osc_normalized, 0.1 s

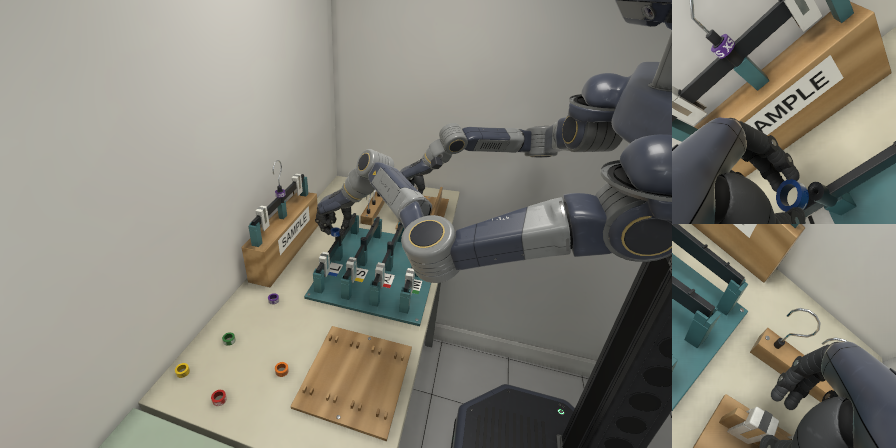R 511 -295 96, -1 0 -100, 100 0 -1, 30, tips 15 24 125, 24 69 125, 6 70 125, -10 41 66, -21 39 60. L 655 -15 122, 0 -1 -100, -100 0 0, 20, tips 14 -28 124, 24 -63 125, 6 -63 125, -10 -43 56, -22 -41 51. Base. Camera 309 826 698, 32 -79 -52, -93 -36 -3

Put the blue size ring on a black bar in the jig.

[0.003, 0.006, 0.000, 0.000, 0.000, 0.000, 0.37, 0.000, 0.000, 0.000, 0.000, 0.000, 0.000, 0.000, 0.000, 0.000, 0.000, 0.000, 0.000, 0.000, 0.000, 0.000, -0.002, 0.009, 0.000, 0.000, 0.000, 0.000, 0.88, 0.000, 0.000, 0.000, 0.000, 0.000, 0.000, 0.000, 0.000, 0.000, 0.000, 0.000, 0.000, 0.000, 0.000, 0.000, 0.000, 0.000, 0.000]
